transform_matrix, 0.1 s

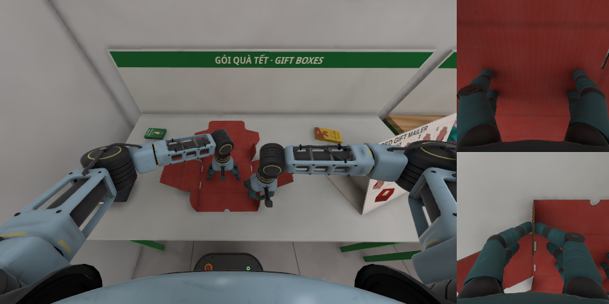R 358 -117 67, 0 0 -100, -2 100 0, 0, tips 19 -6 130, 19 7 128, -19 30 131, -19 -30 131. L 467 21 14, 0 0 -100, -2 100 0, 112, tips 19 66 131, 19 -66 131, -19 -66 131, -19 66 131. Base. Head 0 52. Camera 125 -1 618, 62 0 -79, 0 -100 0
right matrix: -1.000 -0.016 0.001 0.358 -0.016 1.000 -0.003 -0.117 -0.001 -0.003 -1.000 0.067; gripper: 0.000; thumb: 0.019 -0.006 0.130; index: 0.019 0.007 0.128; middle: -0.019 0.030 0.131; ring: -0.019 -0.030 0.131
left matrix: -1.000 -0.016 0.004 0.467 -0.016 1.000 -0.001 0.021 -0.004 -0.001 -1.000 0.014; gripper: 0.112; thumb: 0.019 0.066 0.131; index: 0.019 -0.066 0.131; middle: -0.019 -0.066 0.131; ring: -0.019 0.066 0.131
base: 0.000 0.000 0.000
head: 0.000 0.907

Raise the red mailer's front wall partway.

right matrix: -1.000 -0.015 0.000 0.361 -0.015 1.000 -0.002 -0.116 0.000 -0.002 -1.000 0.067; thumb: 0.019 0.011 0.121; index: 0.019 -0.007 0.121; middle: -0.019 0.031 0.131; ring: -0.019 -0.030 0.132
left matrix: -1.000 -0.018 0.000 0.467 -0.018 1.000 -0.002 0.023 0.000 -0.002 -1.000 0.005; gripper: 0.101; thumb: 0.019 0.063 0.132; index: 0.019 -0.063 0.132; middle: -0.019 -0.062 0.133; ring: -0.019 0.061 0.133
head: -0.002 0.907
